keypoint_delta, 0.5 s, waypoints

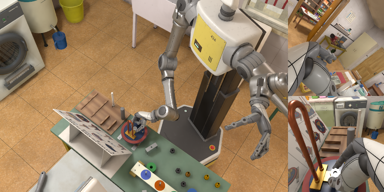R -16 1492 762, -42 80 -43, -71 1 71, 8, tips 16 32 134, 17 65 135, 7 47 69, -11 45 61. L 344 847 392, -81 22 -55, -57 -5 82, 104, tips 9 10 133, 25 -112 135, 6 -113 135, -11 -113 131. Base. Camera 2363, 2 83 55, 100 -3 0

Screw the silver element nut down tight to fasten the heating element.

R503499502503501498497501505t500498500i500501500m500501500r500500501 L501500501501499500501499500 B500500500
